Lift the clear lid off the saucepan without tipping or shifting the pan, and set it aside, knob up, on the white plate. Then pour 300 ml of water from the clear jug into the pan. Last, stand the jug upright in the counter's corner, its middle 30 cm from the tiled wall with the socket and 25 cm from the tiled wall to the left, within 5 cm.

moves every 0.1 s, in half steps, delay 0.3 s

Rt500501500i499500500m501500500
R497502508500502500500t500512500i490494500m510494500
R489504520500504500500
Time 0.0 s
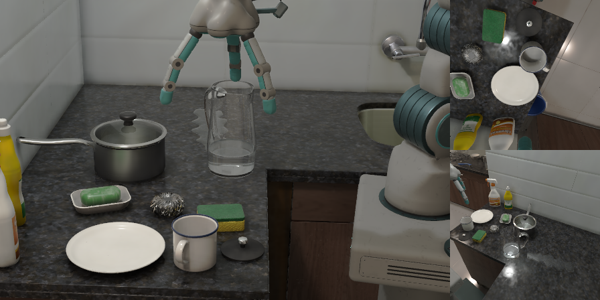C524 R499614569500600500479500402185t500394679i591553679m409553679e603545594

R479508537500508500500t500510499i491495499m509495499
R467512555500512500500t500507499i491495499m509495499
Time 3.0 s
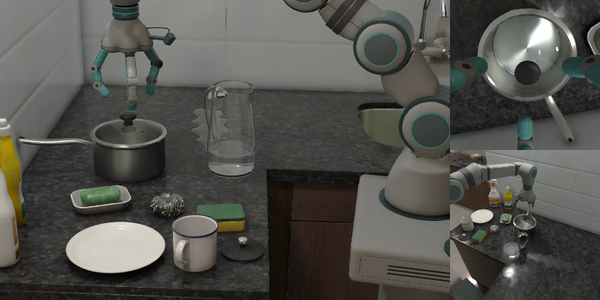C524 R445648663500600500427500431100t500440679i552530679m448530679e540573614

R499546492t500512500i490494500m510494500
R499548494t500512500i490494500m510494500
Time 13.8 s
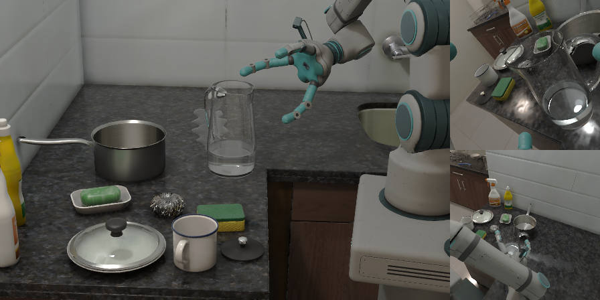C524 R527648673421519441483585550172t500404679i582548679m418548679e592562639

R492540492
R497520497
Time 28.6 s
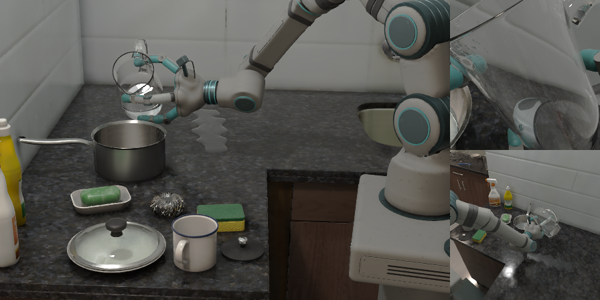C524 R446659697403509523524508597126t500437678i567538679m426525678e566572636

hold
hold
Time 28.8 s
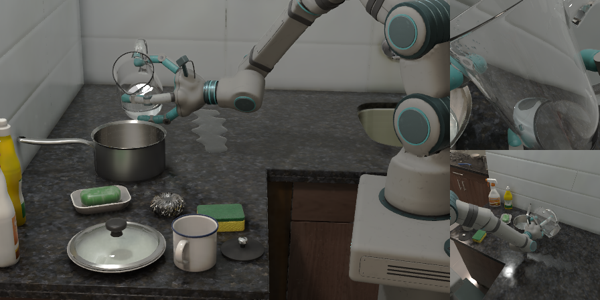C524 R446659697403509523524508597126t500437678i567538679m426525678e566572636

hold
hold
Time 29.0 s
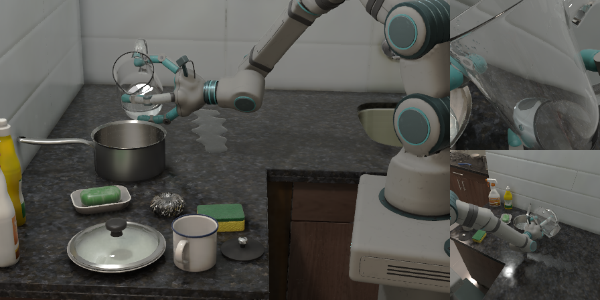C524 R446659697403509523524508597126t500437678i567538679m426525678e566572636

R501494502498500501500
R500490504494500501500
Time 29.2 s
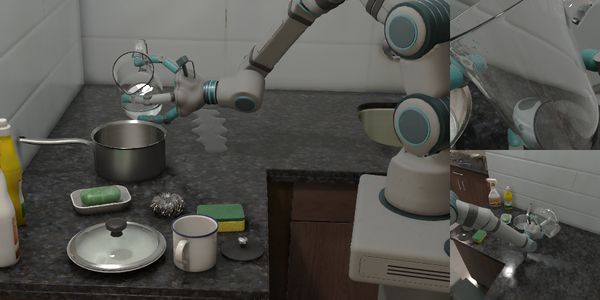C524 R446659697403509523524508597126t500437678i567538679m426525678e566572636

R500486511489500500500
R500480515483502501500
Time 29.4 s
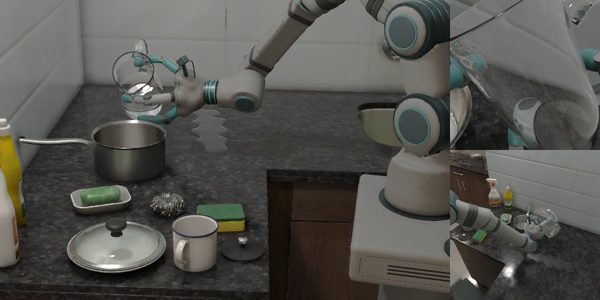C524 R446659697403509523524510597126t500437678i567538679m426525678e566572636

R501478517477502501500
R500476520473500503500
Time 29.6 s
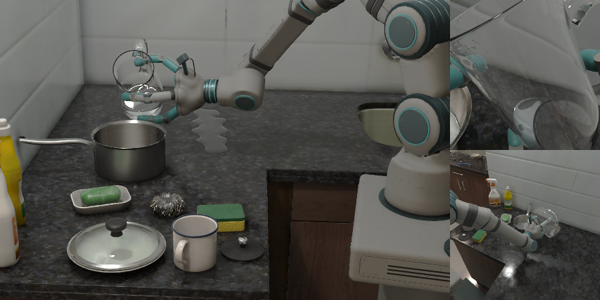C524 R446658698403510523524515596126t500437678i567538679m426525678e567571636

R499474524472500501500
R499472524470500502500
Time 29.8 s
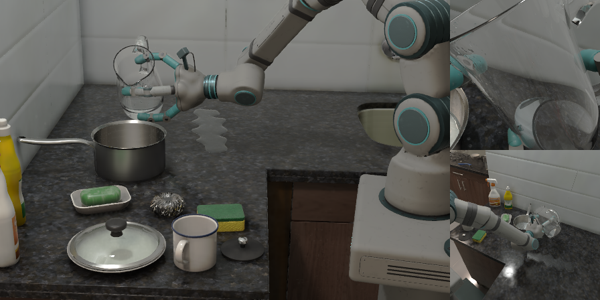C524 R446656700403512522525524594126t500437678i567538679m426525678e567570636

R501474528470500502500
R501478532470500500500
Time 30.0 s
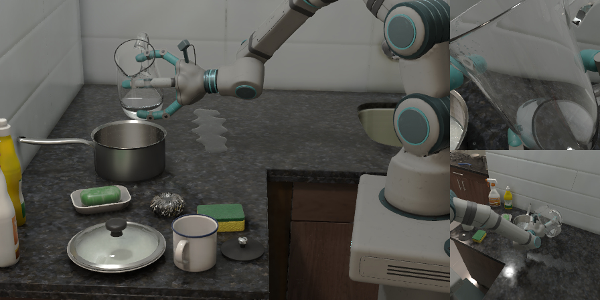C524 R445654702403514520524536590126t500437679i566539679m426525678e568569636

R499478538470502500500
R499480544470502502500
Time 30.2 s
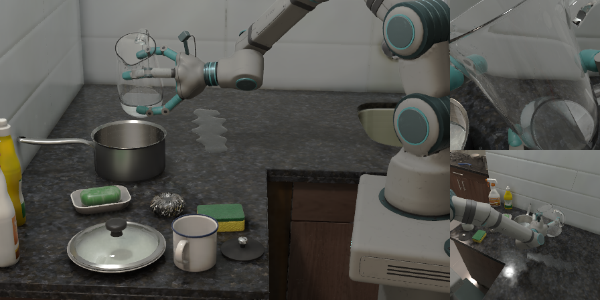C524 R445652705403516518524547585126t500438679i567539679m426526678e568569637

R499488555470500502500
R499492568470500502500t500509499
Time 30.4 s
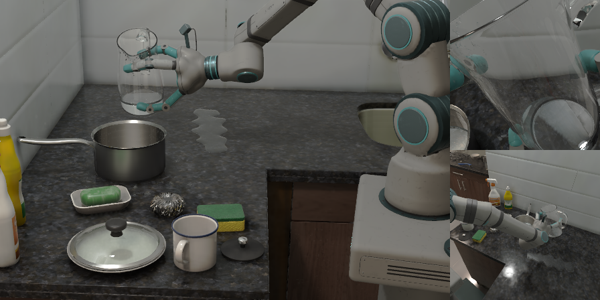C524 R445650709403518517524558578125t500438679i567539679m427526678e568568638

R500504581474502500500m538493497
R500520587478502501500
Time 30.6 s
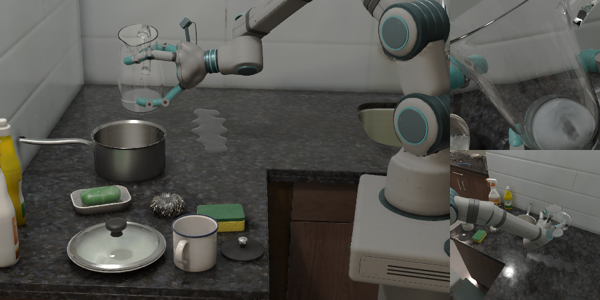C524 R445649715403519514523567570125t500438678i567539679m427527678e567570641

R500538581487502501500
R499550568496502502500m537492497
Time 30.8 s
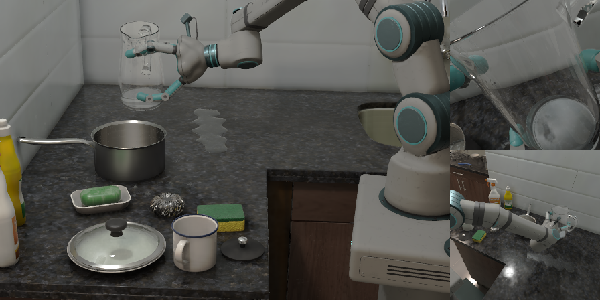C524 R445650724403520512523575562125t500439678i568539679m427527678e566574647

R501550548
R502544530t500508499i467481497m537491497
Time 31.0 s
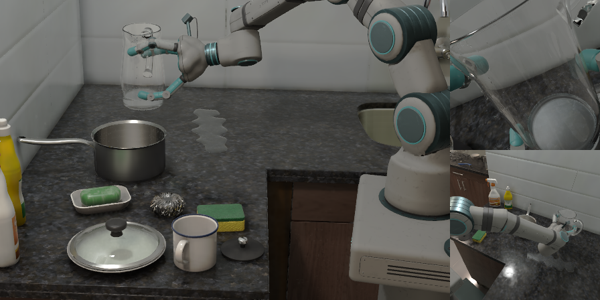C524 R445654733403521511523579557125t500439678i568539679m427528678e564581653

R500532515
R500522504
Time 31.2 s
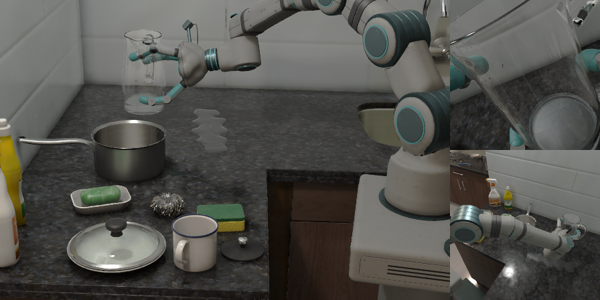C524 R445660739403521510523579556125t500439678i568540679m428528678e562588658

R500508500t500507499i467481496
hold
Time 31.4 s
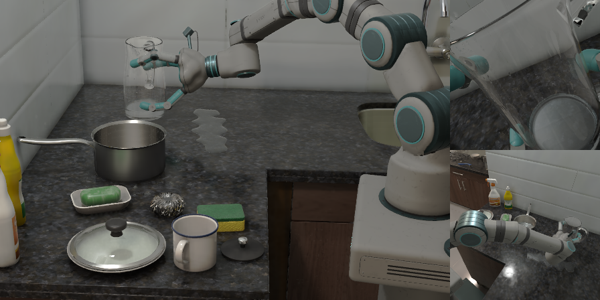C524 R445665741403521511523579556125t500440678i568540679m427528678e562591660

Rm536490496
R502494499500500500500
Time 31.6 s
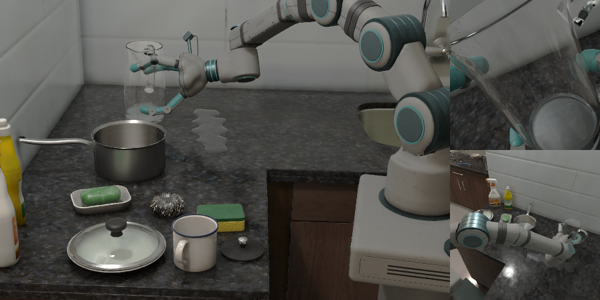C524 R445667740403520511523579556125t500440678i568540679m427528678e561592660

hold
hold
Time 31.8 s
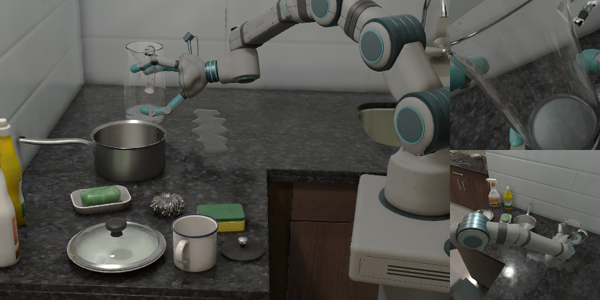C524 R445667741403520511523579556125t500440678i568540679m427528678e561592660

R500498500500500500500t500506499i470483497m531487497
Rt500503499i486492500m515496500
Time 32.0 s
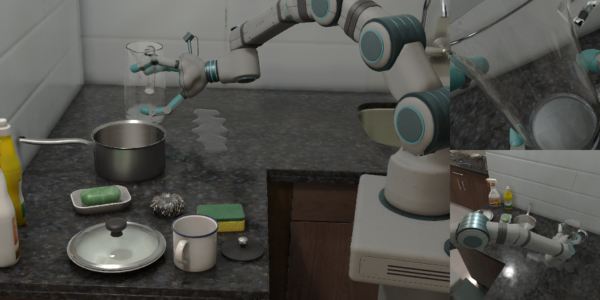C524 R445666741403521511523580556125t500440678i568540679m427528678e561592660

Rt500499500i501500500m500501500
R500496500t500497500i503500500m499503500
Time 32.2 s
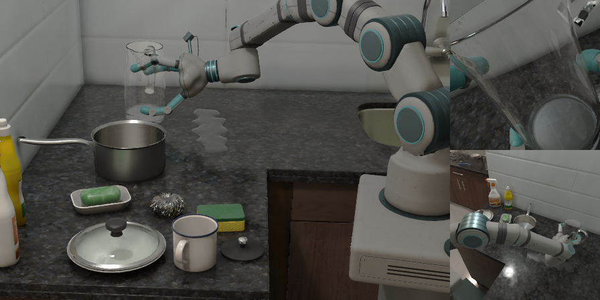C524 R445667741403521511523580555125t500440678i568540679m427527678e561592660

Rt500494500i505500500m498503500
Rt500476500i512503500m493509501
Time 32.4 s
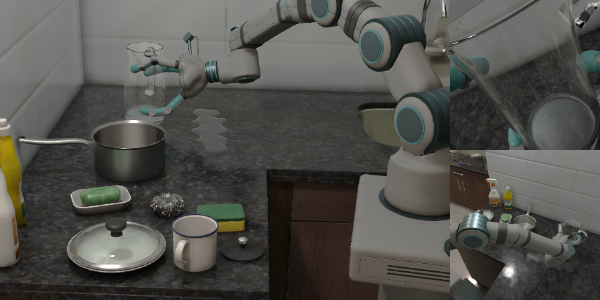C524 R445667741403521511523580555127t500440678i567543679m425527678e561592660

Rt500462499i524511499m484519501
Rt500464498i517508500m488519501
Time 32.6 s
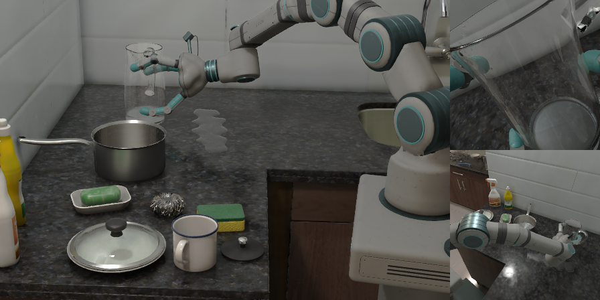C524 R445666741403520511523580556131t500438678i570543678m424529678e561592660

Rt500483499i505503500m497511500
Rt500499501i493496501m506502500
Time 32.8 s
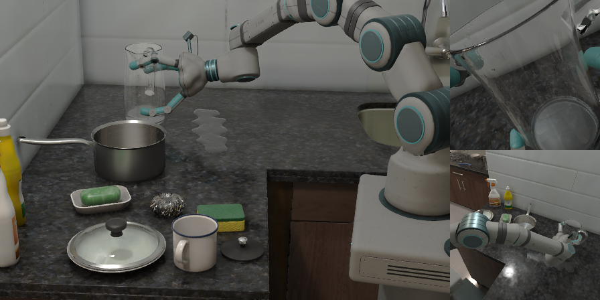C524 R445666741403520511523580556159t500417679i581547679m416538679e561592660

Rt500505502i492496501m507498500
R508498499t500505501i496498500m506499500
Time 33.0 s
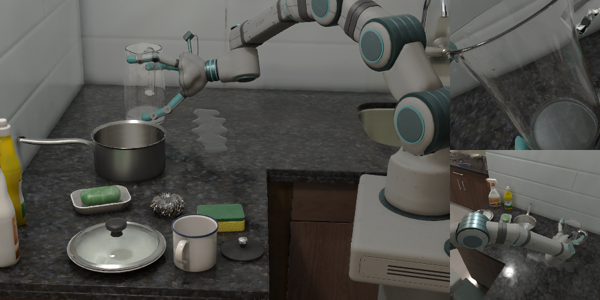C524 R445666741403520511523580556185t500399677i590552679m410549679e561592660

R521494498m505499500
R538488497m504500500
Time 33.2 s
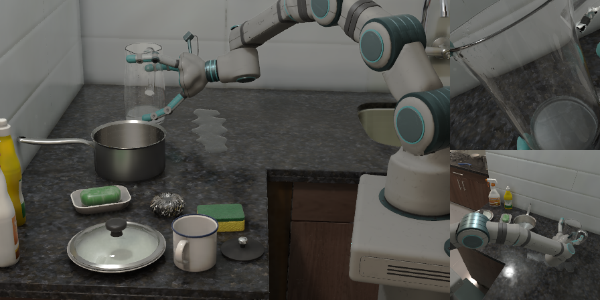C524 R445666741403520511523580556176t500402679i584548679m414548679e561592660

R552482495
R562466493
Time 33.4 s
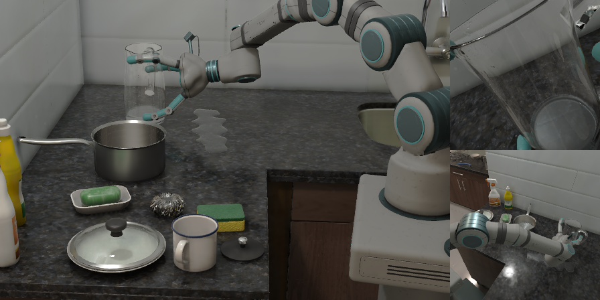C524 R447666740403520511523580556171t500405679i582548679m417547679e562591660

R566452491500498500500m499500500
R560446492
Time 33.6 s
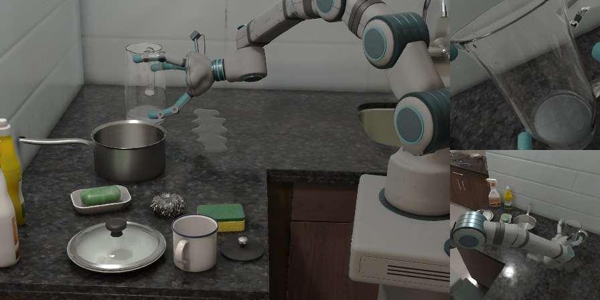C524 R452664740403520511523580556169t500405679i582548679m419547679e565587659

R550446494
R537458495
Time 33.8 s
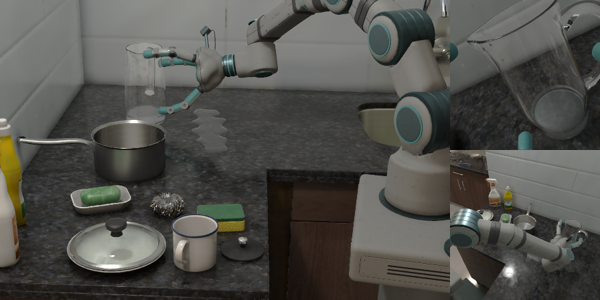C524 R460659739403520511523580556169t500405679i582548679m419547679e570582657

R525470498
R513486499
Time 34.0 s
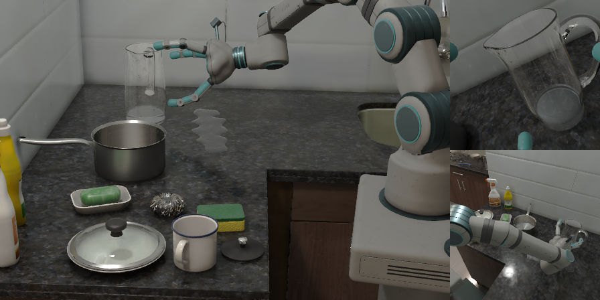C524 R466653738403520511523580556170t500405679i582548679m419547679e573577654

hold
R500500500
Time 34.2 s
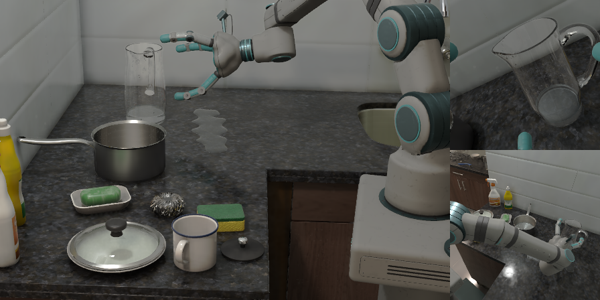C524 R469650738403520511523580556170t500405679i582548679m418547679e575575652

hold
hold
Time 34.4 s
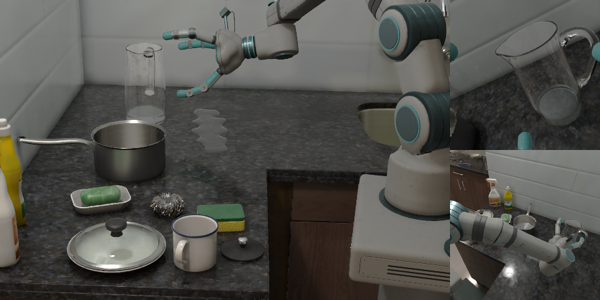C524 R469649738403520511523580556170t500405679i582548679m418547679e575574652

hold
hold
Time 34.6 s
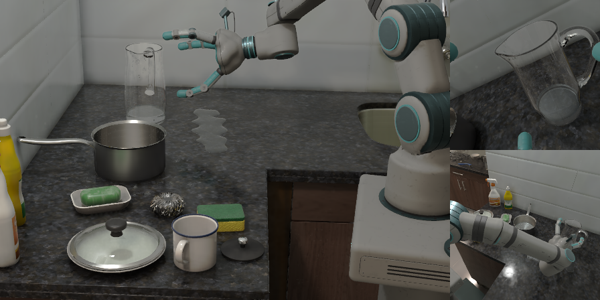C524 R469649738403520511523580556170t500405679i582548679m418547679e575574652

hold
hold
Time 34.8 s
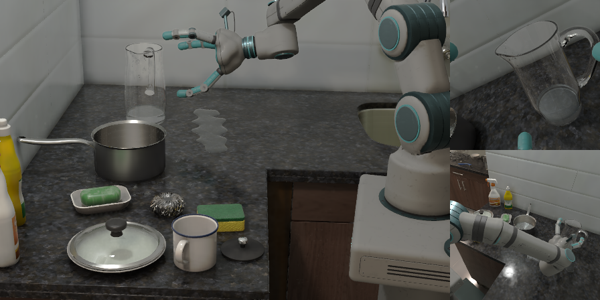C524 R469649738403520511523580556170t500405679i582548679m418547679e575574652

hold
hold
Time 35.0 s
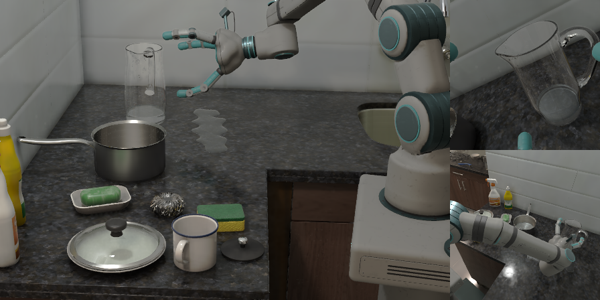C524 R469649738403520511523580556170t500405679i582548679m418547679e575574652

hold
hold
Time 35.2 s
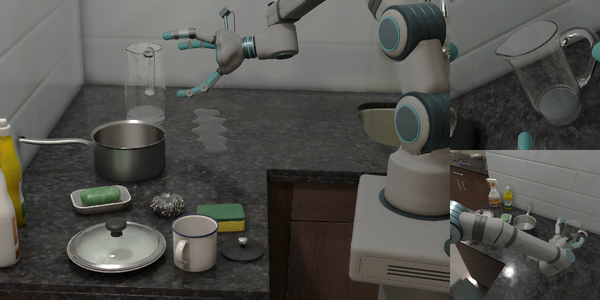C524 R469649738403520511523580556170t500405679i582548679m418547679e575574652

hold
hold
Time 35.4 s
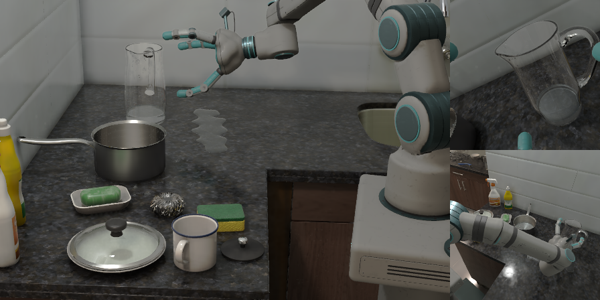C524 R469649738403520511523580556170t500405679i582548679m418547679e575574652

hold
hold
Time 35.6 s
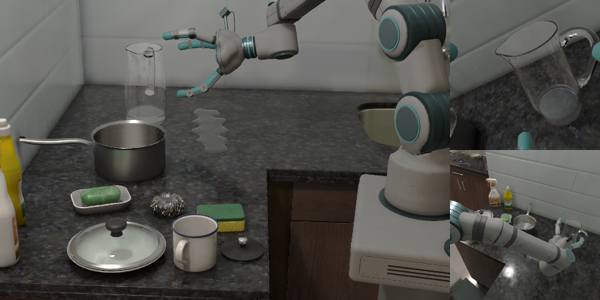C524 R469649738403520511523580556170t500405679i582548679m418547679e575574652

hold
hold
